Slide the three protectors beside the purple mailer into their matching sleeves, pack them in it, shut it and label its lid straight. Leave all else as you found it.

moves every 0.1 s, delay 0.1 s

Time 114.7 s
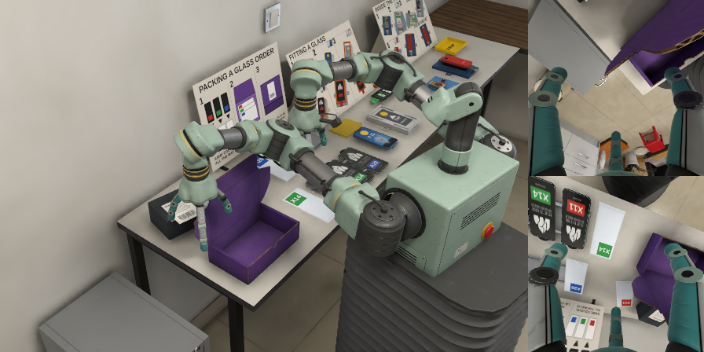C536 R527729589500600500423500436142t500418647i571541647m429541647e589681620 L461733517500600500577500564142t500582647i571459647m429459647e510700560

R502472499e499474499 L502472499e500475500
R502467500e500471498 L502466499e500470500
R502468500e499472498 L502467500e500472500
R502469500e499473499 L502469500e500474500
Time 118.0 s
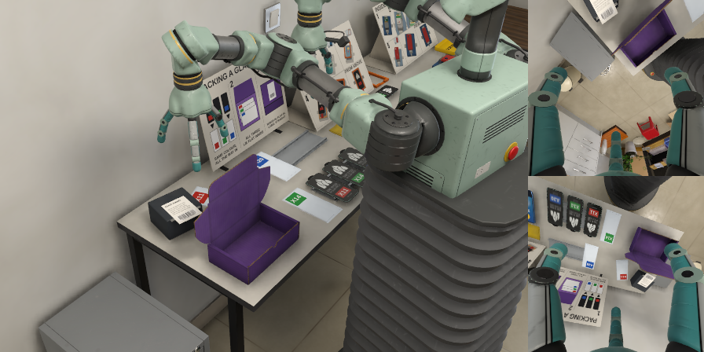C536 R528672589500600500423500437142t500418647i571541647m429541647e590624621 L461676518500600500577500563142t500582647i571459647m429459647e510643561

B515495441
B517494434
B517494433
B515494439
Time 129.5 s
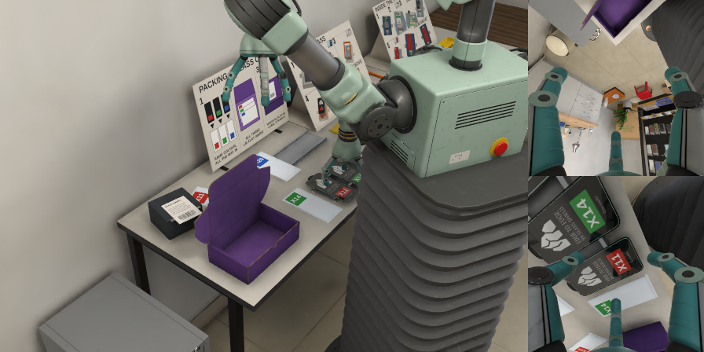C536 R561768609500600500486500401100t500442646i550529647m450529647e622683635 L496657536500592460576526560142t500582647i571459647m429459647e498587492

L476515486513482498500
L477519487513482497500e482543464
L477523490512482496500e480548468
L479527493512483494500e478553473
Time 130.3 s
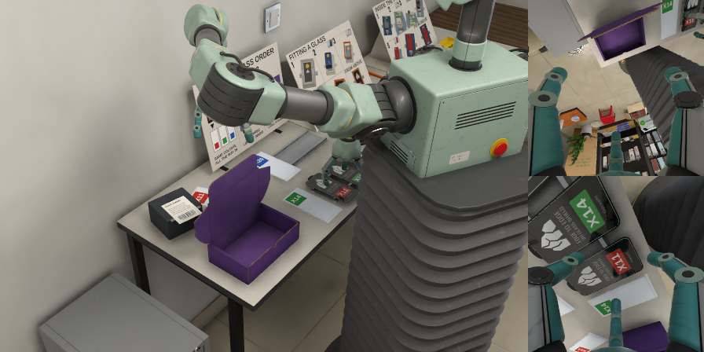C536 R561767609500600500486500401100t500442646i550529647m450529647e622683636 L481674531521597492545497589142t500582647i571459647m429459647e487618468

L490536522506491493500e475556510
L493535528505492494500e476553516
L495533533504494495500e476549525
L498530537503496496500e477543531
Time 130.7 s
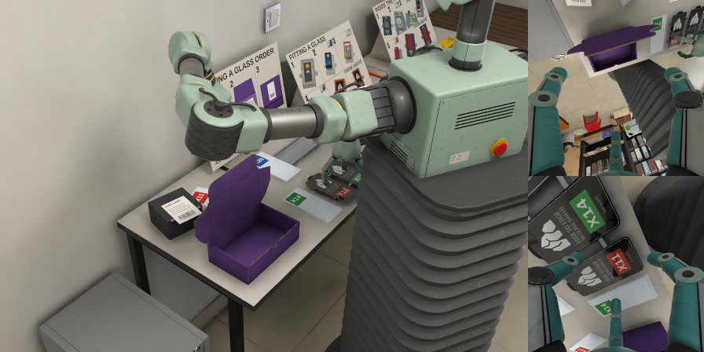C536 R561768609500600500486500401100t500442646i550529647m450529647e622683636 L477687539530595502534487593142t500582647i571459647m429459647e479637469

L499526540502497498500e478537535
L501521543e479529541
L502516544500499502500
L503512545499500503500
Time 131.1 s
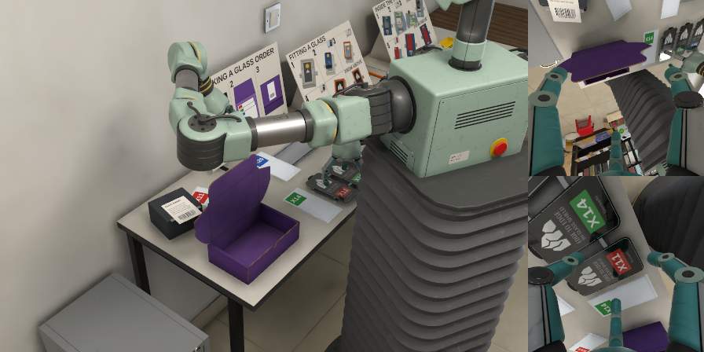C536 R561768609500600500486500401100t500442646i550529647m450529647e622683636 L476696554532594505531484594142t500582647i571459647m429459647e472650480

Re497500499 L503508544499500504500e486510547
L503503543499500506500e489504546
Re497499499 L502498541499500508500e491495545
L502495539498501509500e494491545
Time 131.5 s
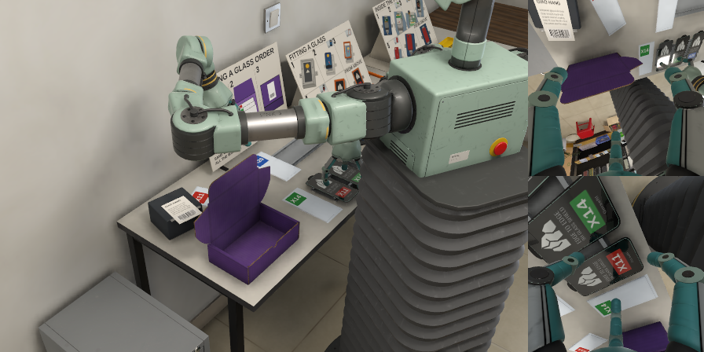C536 R561768609500600500486500401100t500442646i550529647m450529647e622683636 L476699569528596504531487594142t500582647i571459647m429459647e467654495

L500493534498500510500e496488540
L500490531499500510500e498485537
L499488528499500510500e499485532
L498487524499500510500e500484529
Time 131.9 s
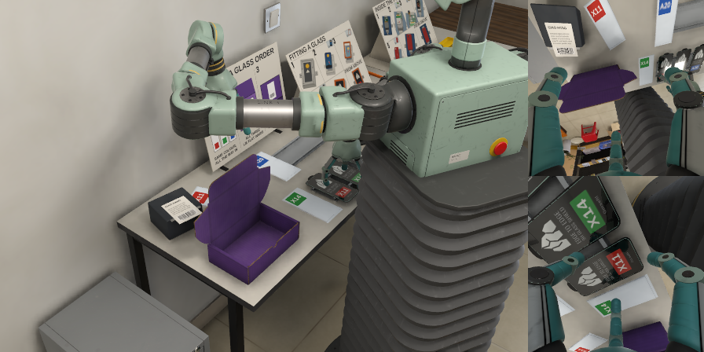C536 R561768609500600500486500401100t500442646i550529647m450529647e622683636 L475698581517598501533493594142t500582647i571459647m429459647e465651509

L498487521499499510500e501484525
L498487518500499509500e502483521
L498489514500499508500e503484520
L498489511500499506500
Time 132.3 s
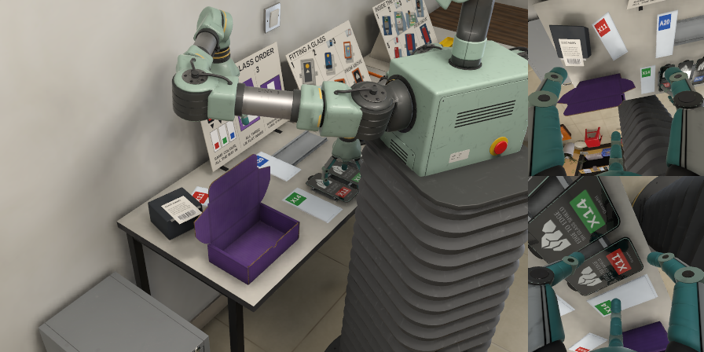C536 R561768609500600500486500401100t500442646i550529647m450529647e622683635 L474694588506600500533498595142t500582647i571459647m429459647e465645517

L499490508500499505500
L499492505500499504500
hold
L501497501
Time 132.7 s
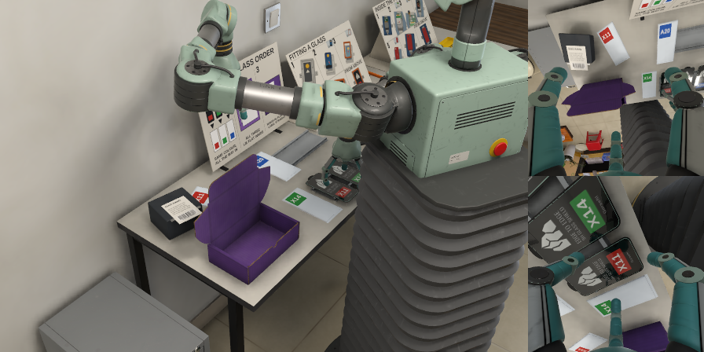C536 R561768609500600500486500401100t500442646i550529647m450529647e622683636 L472691591501600500532500595142t500582647i571459647m429459647e465641521

hold
hold
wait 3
L503498498
L503497498
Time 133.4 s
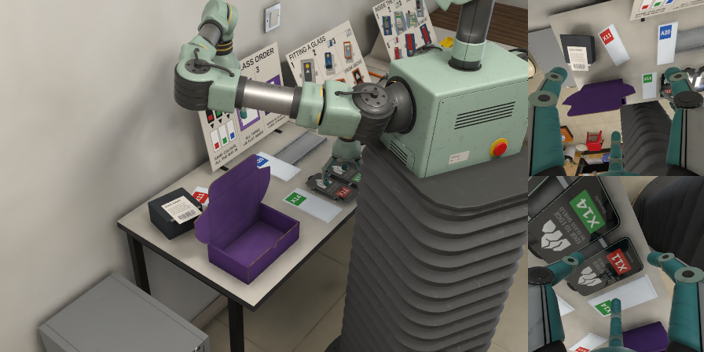C536 R561768609500600500486500401100t500442646i550529647m450529647e622683636 L472691591500600500532500595142t500582647i571459647m429459647e466641522

hold
hold
hold
L493519506t500496500i496502500m504502500
L484540514t500488500i489506500m511506500
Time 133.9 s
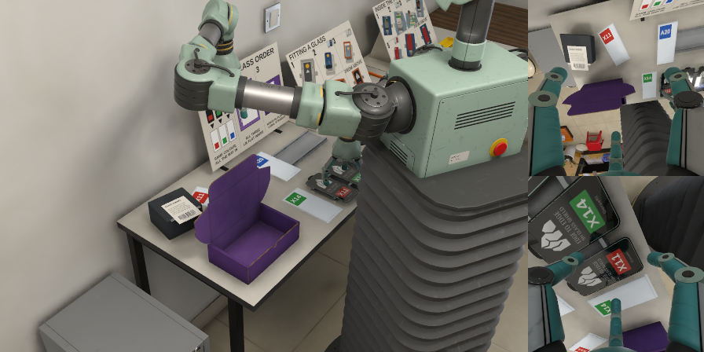C536 R561768609500600500486500401100t500442646i550529647m450529647e622683636 L473691591500600500531500595142t500582647i571459647m429459647e466641521

L476557519t500488500
L474561521t500490500i491506500m509506500
L475562520t500493500i497502500m503502500
L477563518t500495500i496502500m504502500
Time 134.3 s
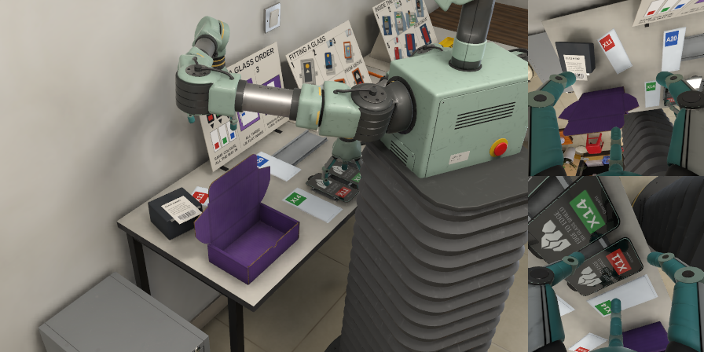C536 R561768609500600500486500401100t500442646i550529647m450529647e622683636 L465707597501600500531500595123t500569647i560465647m440465647e465647526

L480564515t500505500i497502500m503502500
L483566511t500500501i490506501m510506501
L488568506t500499500i499501500m501501500
L492569502t500494500i494503500m506503500
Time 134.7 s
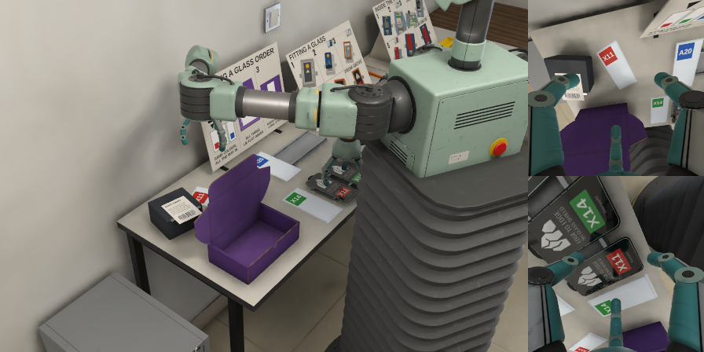C536 R561768609500600500486500401100t500442646i550529647m450529647e622683636 L458729602501600499532501595115t500569647i555468647m445468647e466657533

L495569498t500498499i503498499m497498499
L498567496
L499562494e509530514
L500553495e510528513
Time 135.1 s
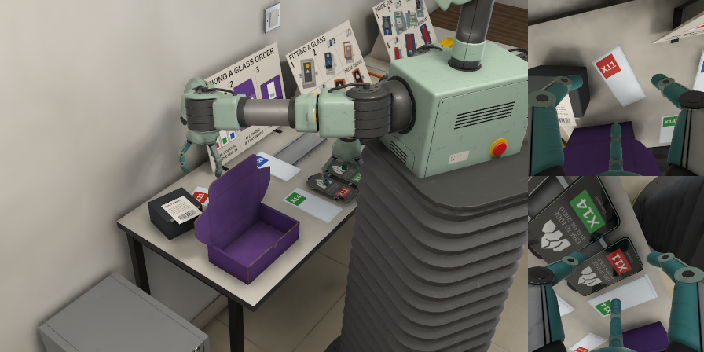C536 R561768609500600500486500401100t500442646i550529647m450529647e622683636 L455753603501600499532500595110t500565647i554469647m446469647e468669538

L500534496
hold
hold
hold
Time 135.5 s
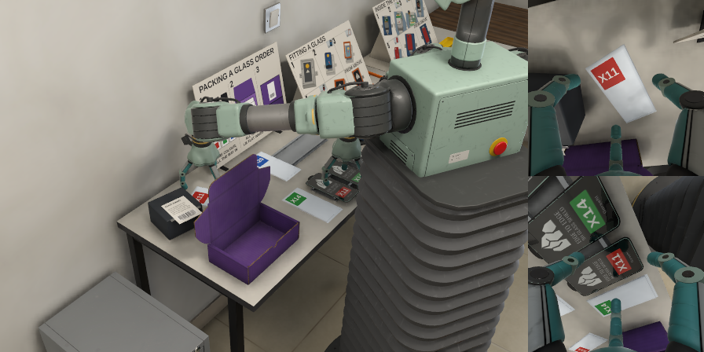C536 R561768609500600500486500401100t500442646i550529647m450529647e622683636 L454768601500600500532500595112t500565647i555468646m445468646e470676541

hold
hold
hold
L501497500
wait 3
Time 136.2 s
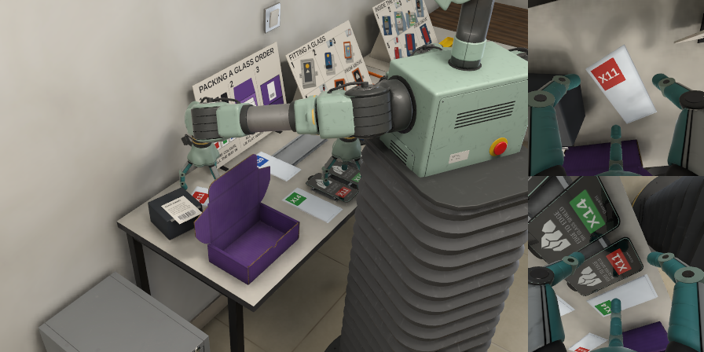C536 R561768609500600500486500401100t500442646i550529647m450529647e622683636 L454768602500600500532500595112t500565647i555468646m445468646e470676540

R500513498501499500500 L500519496
R499527497 L499538493
R499531497 L500542492
R500523498 L501529495
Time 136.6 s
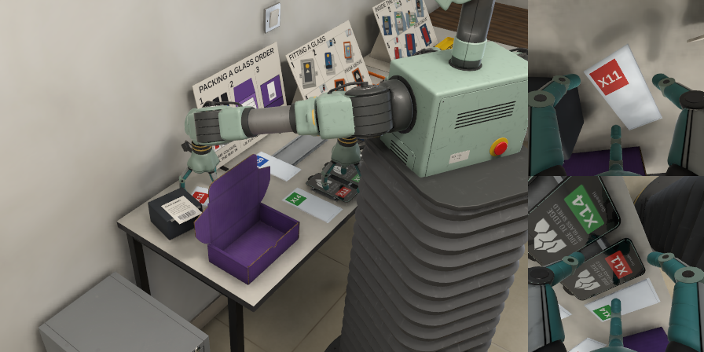C536 R561773609500600500487500401100t500442646i550529647m450529647e621685634 L454775600500600500532500595112t500565647i555468646m445468646e472679542

R501511499500500500500 L501513498
hold
hold
L502503498500500500500i501500501
